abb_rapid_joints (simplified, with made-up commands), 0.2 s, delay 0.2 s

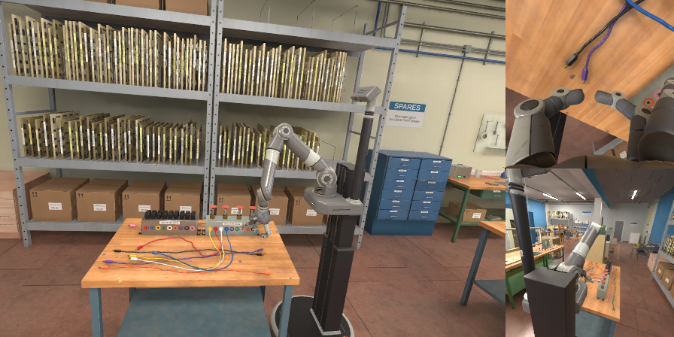R joints 18 45 32 126 124 -35 -47, 464 56 112, 0 -9 -100, 56 -83 7, 17, tips 0 -21 158, 30 125 157, 0 19 160, -30 125 157. Torso joints 979. Base. Camera 830 1587 925, -18 -95 -24, -98 16 8
MoveAbsJ [18.3,45.4,32.4,126.1,124.1,-35.4,-47.3], v10, fine, tool0;
g_MoveTo 16.5;
Set_thumb [0.0,-21.2,157.5];
Set_index [30.3,124.9,156.9];
Set_middle [0.0,18.6,159.6];
Set_ring [-30.3,124.8,157.0];
Set_torso [978.7];
Set_base [0.0,0.0,0.0];

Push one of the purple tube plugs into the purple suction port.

MoveAbsJ [18.5,45.4,32.9,126.5,125.9,-35.5,-46.5], v10, fine, tool0;
Set_thumb [0.0,-21.1,157.6];
Set_index [30.3,124.8,156.9];
Set_middle [0.0,18.9,159.6];
Set_ring [-30.3,124.7,157.1];
